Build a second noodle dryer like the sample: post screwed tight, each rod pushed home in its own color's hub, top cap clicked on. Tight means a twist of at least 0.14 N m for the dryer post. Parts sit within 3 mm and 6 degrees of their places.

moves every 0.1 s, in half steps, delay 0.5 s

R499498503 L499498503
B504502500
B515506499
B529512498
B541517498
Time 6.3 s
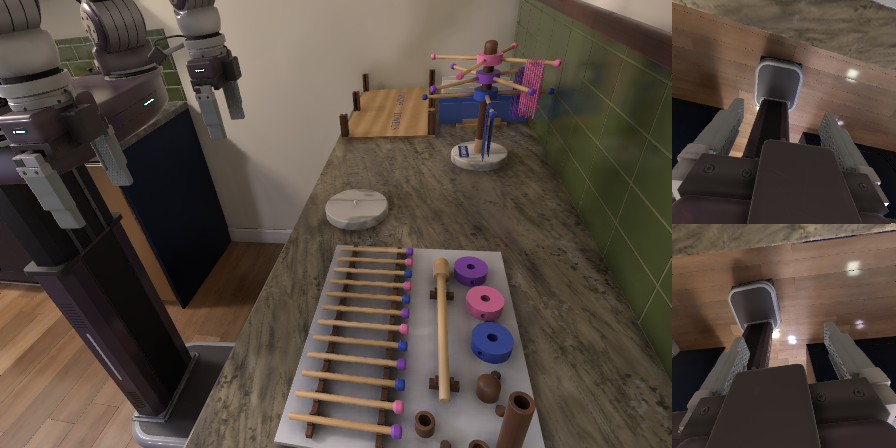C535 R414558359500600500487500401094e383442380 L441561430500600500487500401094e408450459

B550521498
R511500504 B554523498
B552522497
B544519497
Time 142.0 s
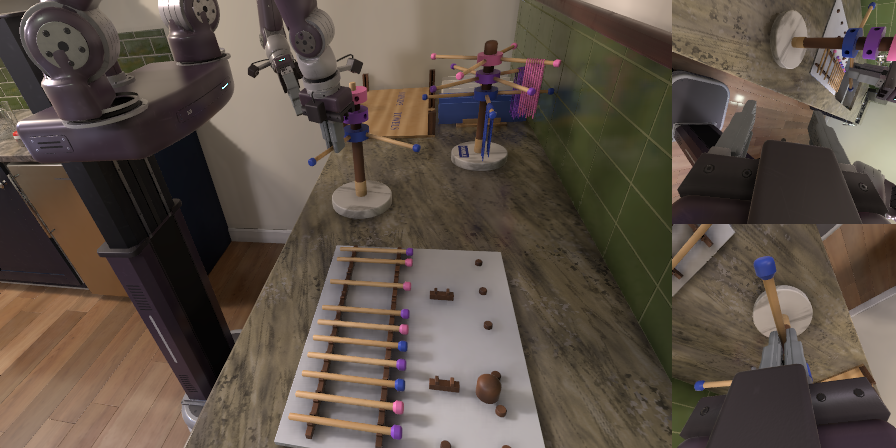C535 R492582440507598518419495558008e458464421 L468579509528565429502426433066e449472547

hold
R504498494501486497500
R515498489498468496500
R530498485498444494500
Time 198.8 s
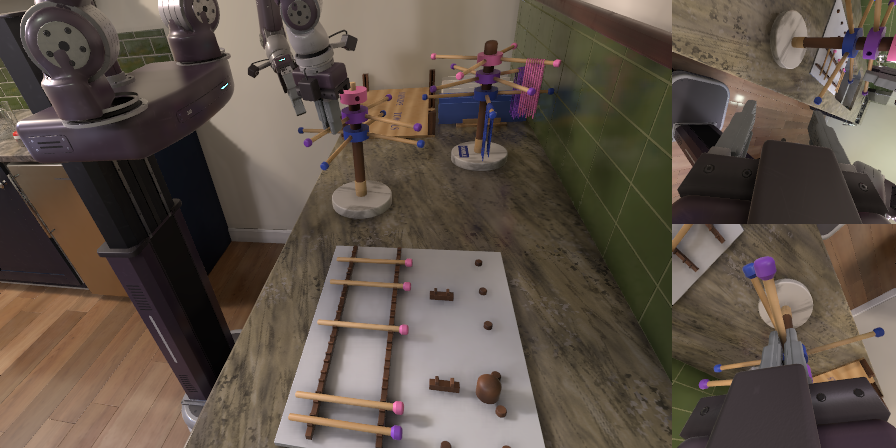C535 R491572439511598515420500560008e450456420 L467579509528565429502426433066e448472546

hold
R506498493499486498500
R514498487498468496500
R530500483498444494500
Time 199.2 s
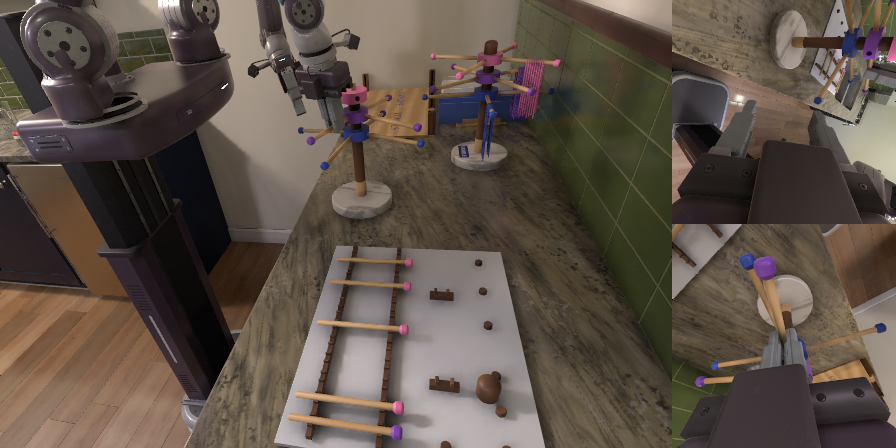C535 R492572441511598515420500560008e450457421 L468579509528565429502426433066e448472546

R544500481499424492500
R553498486498412490500
R555498496500408489500
R553498506502410488500
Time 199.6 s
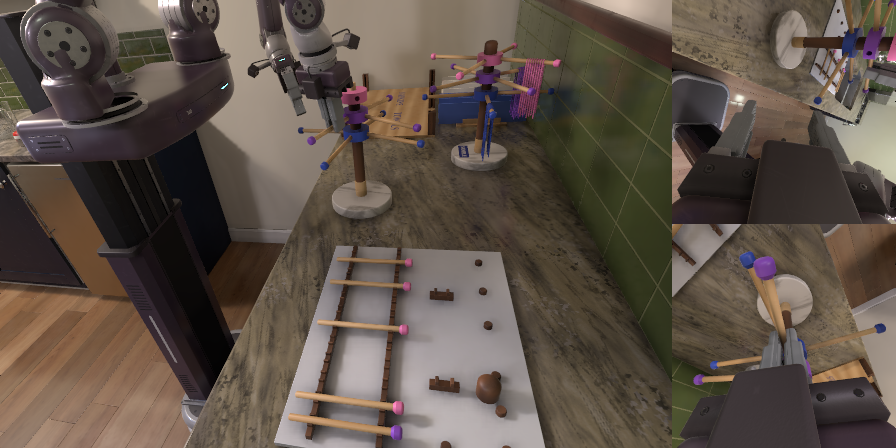C535 R493572440511598516416501554008e451457420 L467579509528565429502426433066e448472546

R549498512503416488500
R539498516505426491500
R530500520506436493500
R523500518507448495500
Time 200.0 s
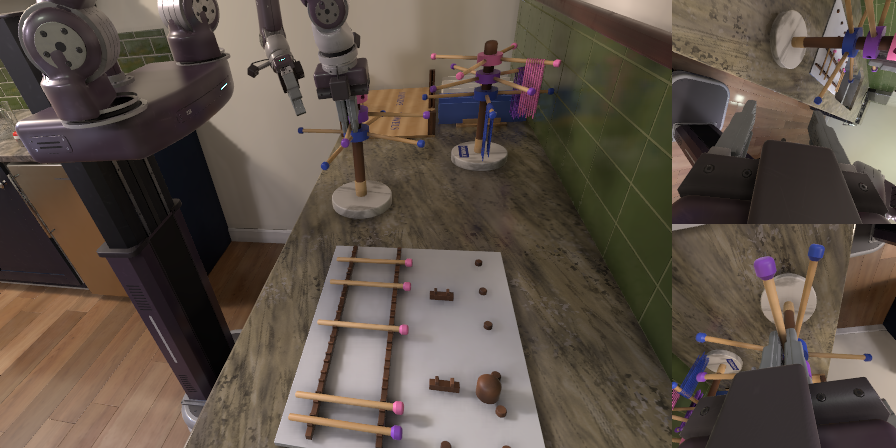C535 R503572437506598519400506499008e458463417 L467579509528565429502426433066e448472546

R515500515506460498500
R511498511504474500500
R505500507504484500500
hold
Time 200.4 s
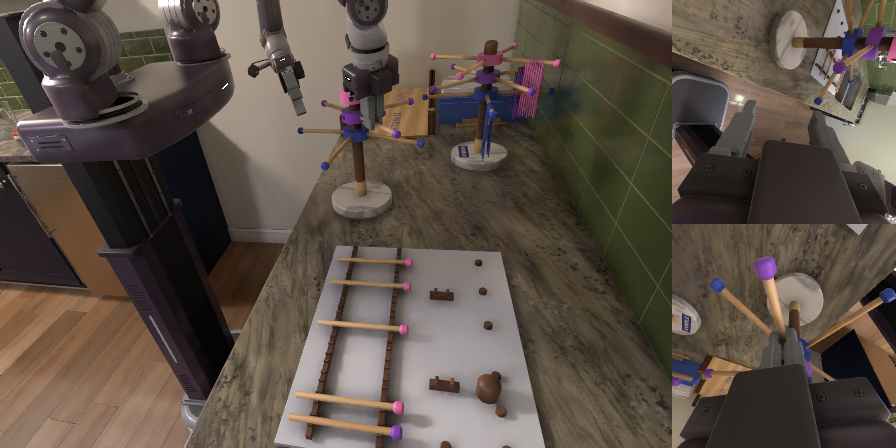C535 R513572441499597523418512443008e464470417 L468579509528565429502426433066e448472546

hold
R497498497500500500500
hold
R497498499
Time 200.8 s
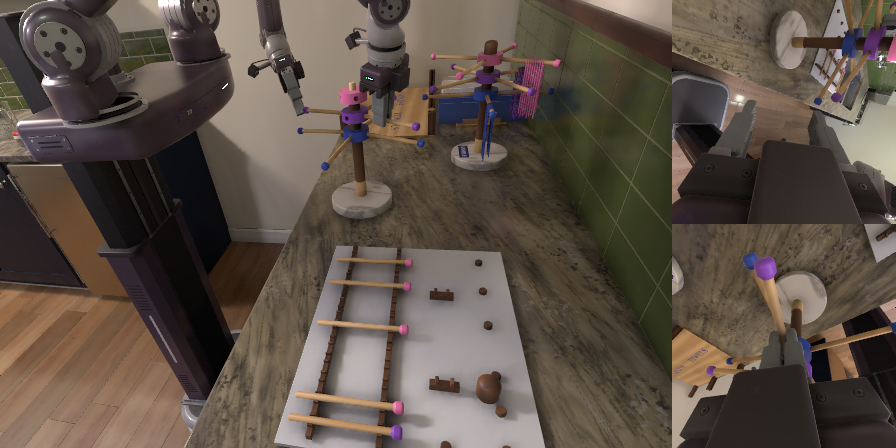C535 R517572444493596525437515424008e467475418 L468579509528565429502426433066e448472546

hold
hold
R496498500
hold
R496498500500500500515
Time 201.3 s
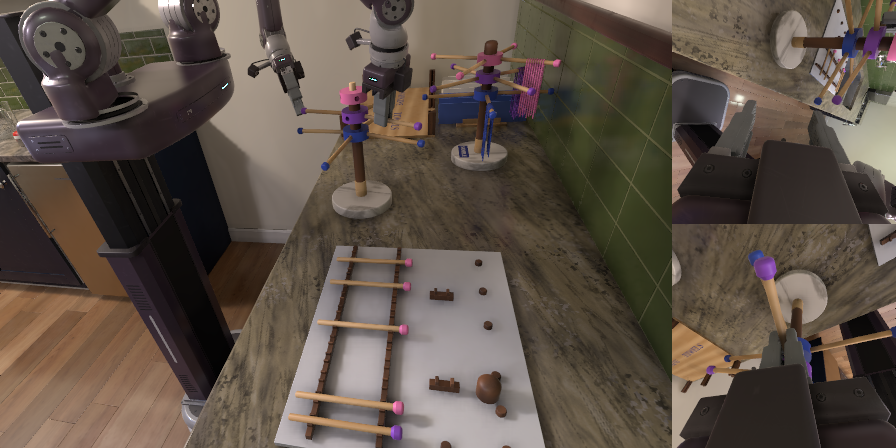C535 R517572444492596526438516423008e467475418 L468579509528565429502426433066e448472546

hold
hold
hold
R498496496
R498482496
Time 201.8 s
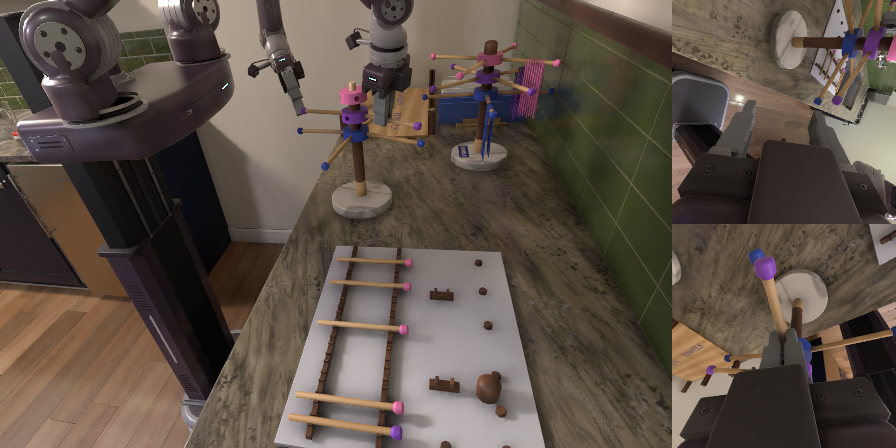C535 R517572444492596526438516423019e467475418 L467579509528565429502426433066e448472546

R497468493
R491460473499498498500
R484462448497494497500
R479478420493490494500
R475500395491490493500
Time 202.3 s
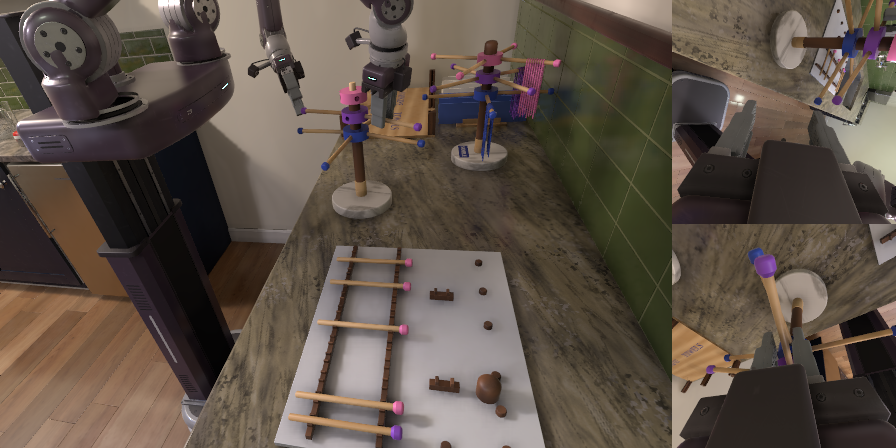C535 R517571444492596526438516423023e467474418 L468579509528565429502426433066e448472546

R472522384491488493500
R471534382491488493500
R470542380489488496500
R469546383488490498500
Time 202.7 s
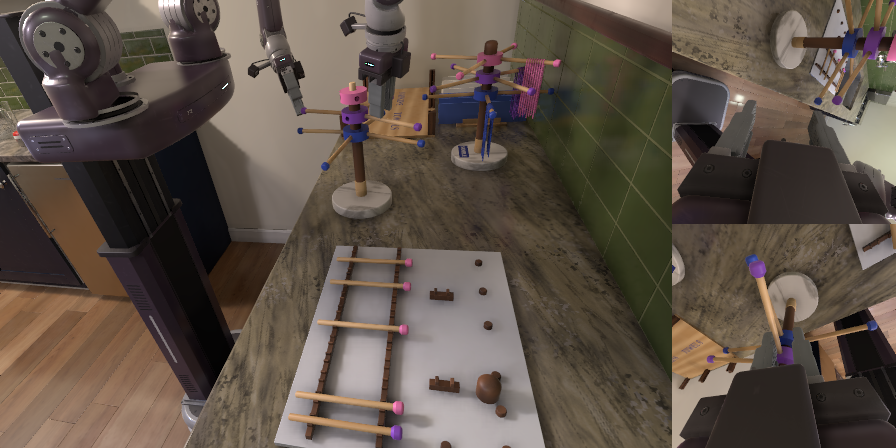C535 R515564435494597524441516421023e463467413 L467579509528565429502426433066e448472546

R470548384488490498500
R467550383488492498500
R467548383487492501500
R467548383488492503500
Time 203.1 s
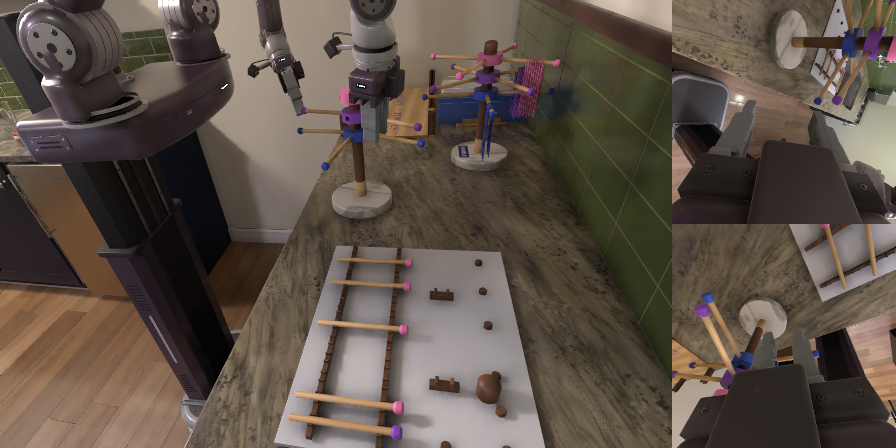C535 R509570410497598517449513415023e461466402 L467579509528565429502426433066e448472546

R470548384488492503500
R470548384491490504500
R468548385492490506500
R467550383492490506500
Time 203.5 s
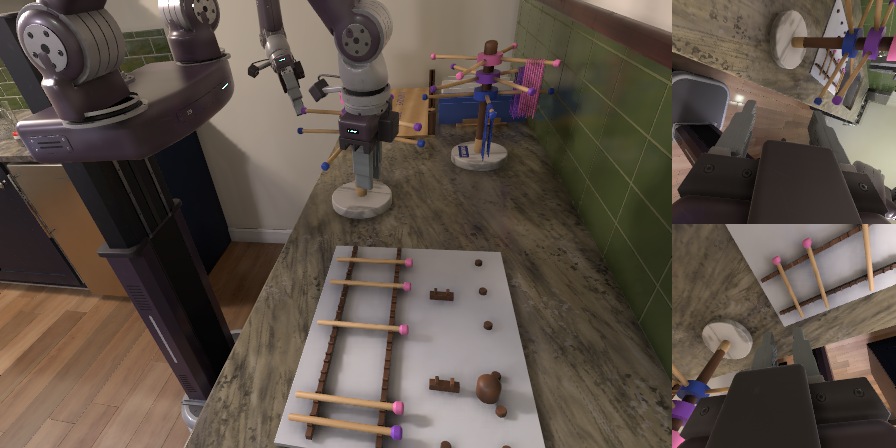C535 R503581386497599510455507411023e462470390 L467579509528565429502426433066e448472546

R468550385492490506500
R467548388492490508500
R466548386495488509500
R466548386495486509500
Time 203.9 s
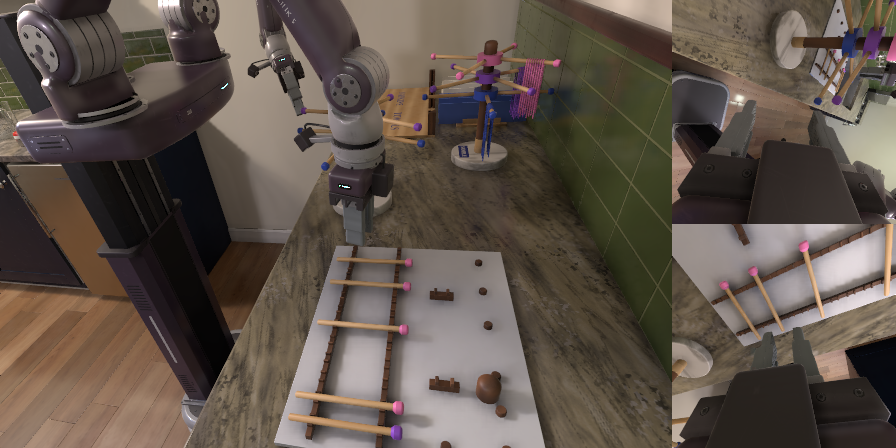C535 R497591362493600504461501408023e463478377 L467579509528565429502426433066e448472546

R468546390496486511500
R471544397498486510500
R478532424499488507500
R484520452
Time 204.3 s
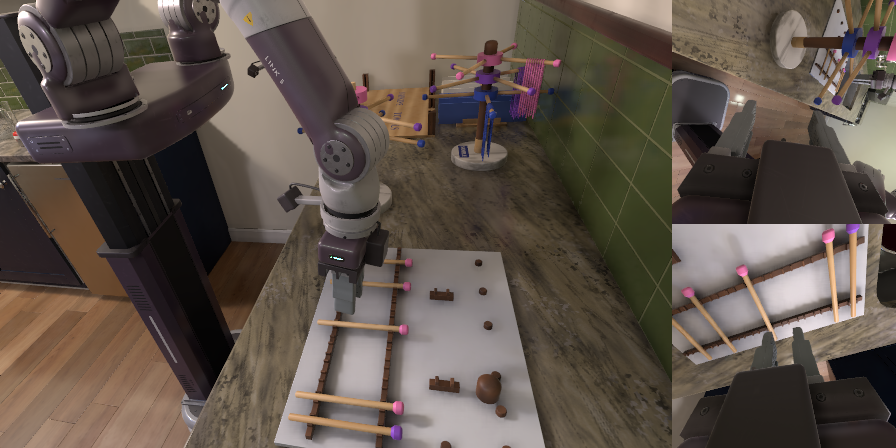C535 R491601338487599500468496405023e462491363 L467579508528565429502426433066e448472546

R490510476496496502500
hold
hold
hold
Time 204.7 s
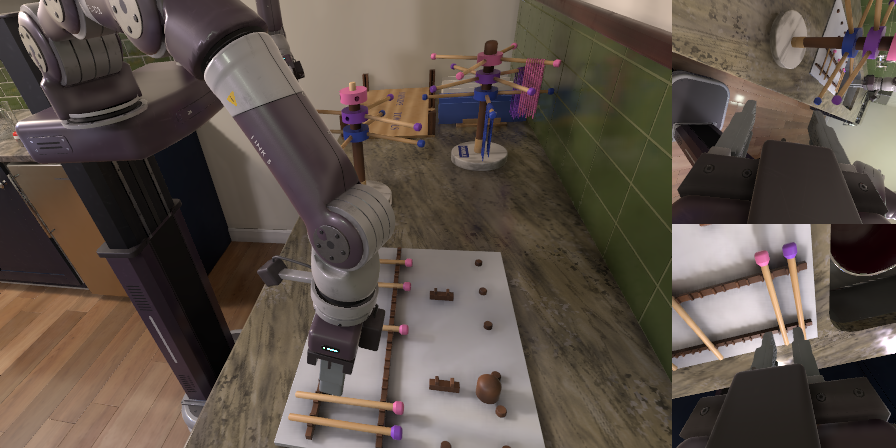C535 R485610318481598499478494403023e459506353 L467578508528565429502426433066e448472546

hold
hold
hold
R499498503
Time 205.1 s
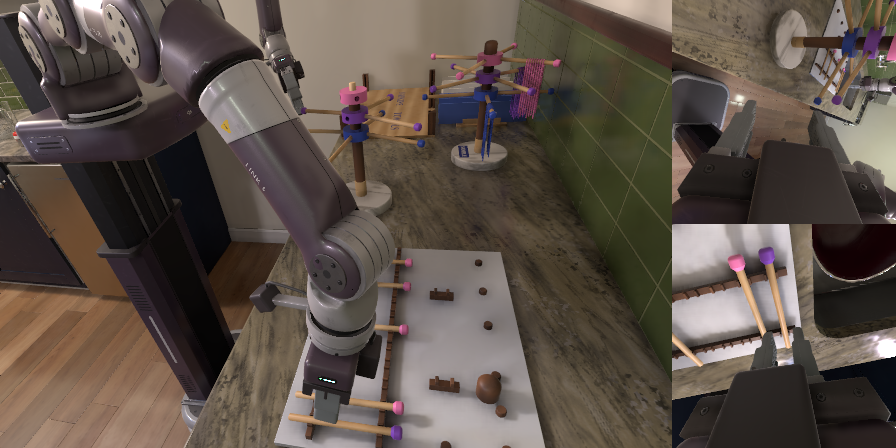C535 R484611314480598497479493402023e458509351 L467579508528565429502426433066e448472546

hold
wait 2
R497514499502500499500
R497532499
R497544497502500499500
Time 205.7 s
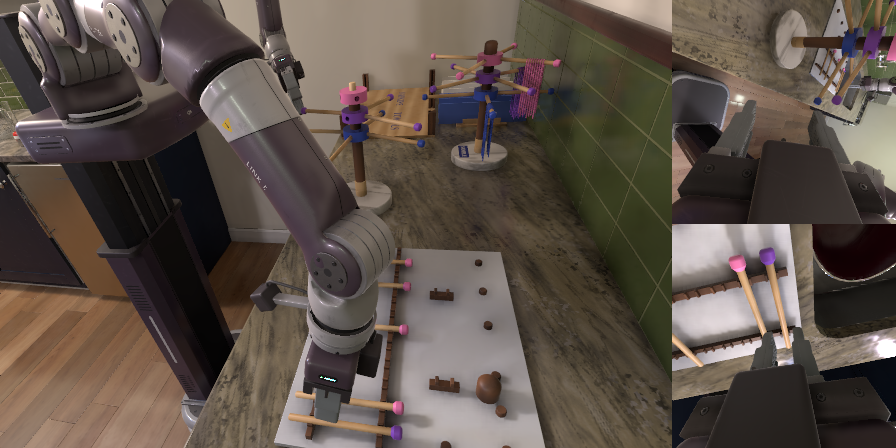C535 R484611315480598497479493402023e459509352 L467579508528565429502426433066e448472546

R497546497502500499500
R497536499
R498522501
R498510501
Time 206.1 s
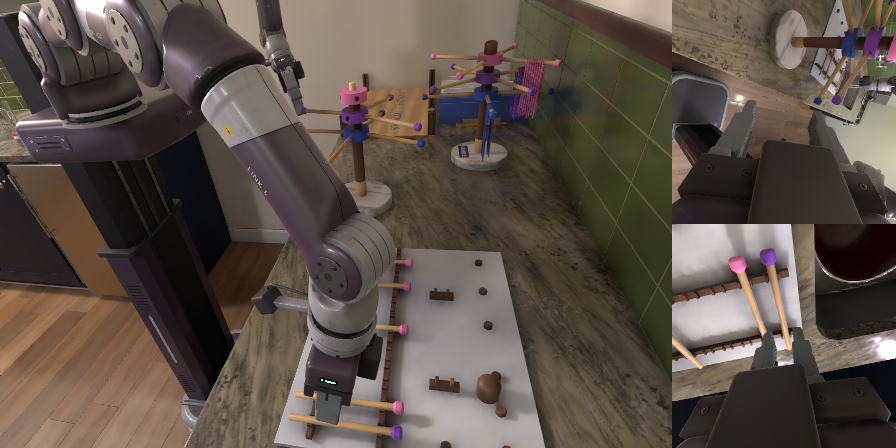C535 R484615315480598498479494402023e459512351 L467579508528565429502426433066e448472546

hold
hold
R498498501500500500477
hold
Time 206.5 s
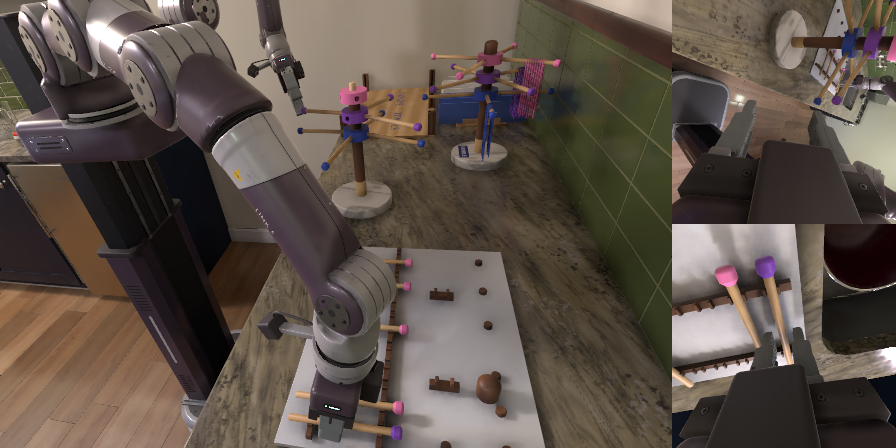C535 R484623314480598499479495402023e458521351 L467579508528565429502426433066e448472546

hold
hold
hold
hold
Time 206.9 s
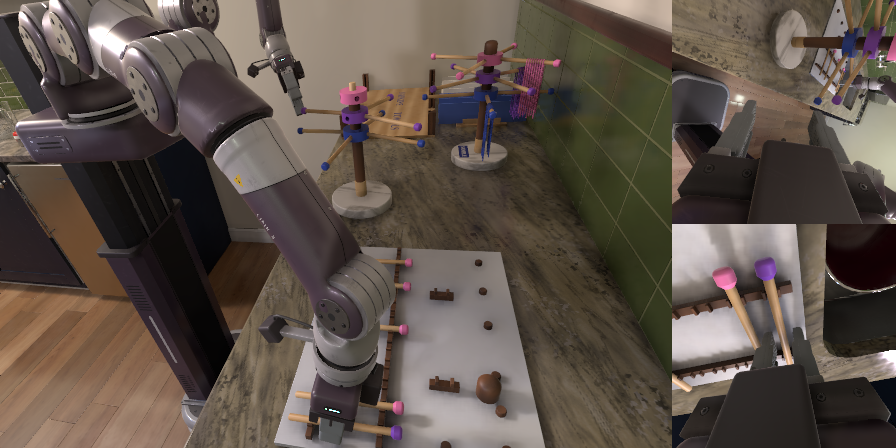C535 R484623314480598499479495402008e458521351 L467579508528565429502426433066e448472546

R499480503
R499462507499504498500
R498444527497518497500
R497436554493534494500
R498434581490548491500
R497440599491560489500
R498442607493564488500
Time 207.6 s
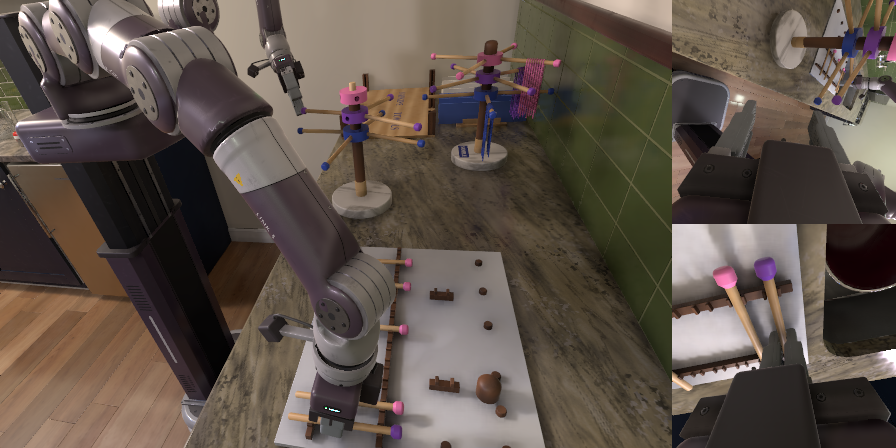C535 R484621314480598498479494402008e458516351 L468579508528565429502426433066e448472546

R499442609493564488500
R499442609495562489500
R497442610499562487500
R497444610501560487500
